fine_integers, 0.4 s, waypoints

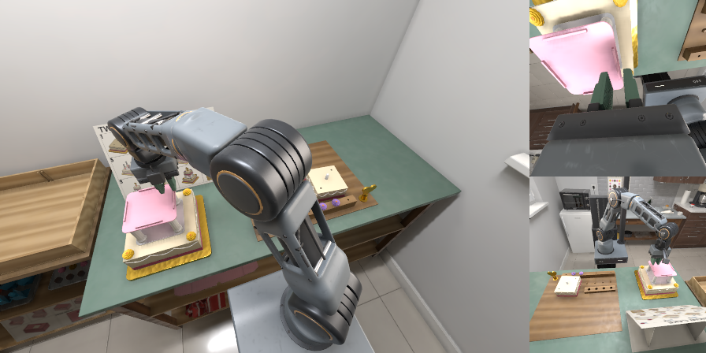R 445 285 238, 0 0 -100, 0 -100 0, 20. Base. Camera 14 141 683, 63 -21 -75, -32 -95 0
44469,28472,23768,31399,-55,-41,2026,0,0,0

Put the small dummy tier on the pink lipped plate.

44388,12515,23533,31368,79,-60,2026,-2,-1,0
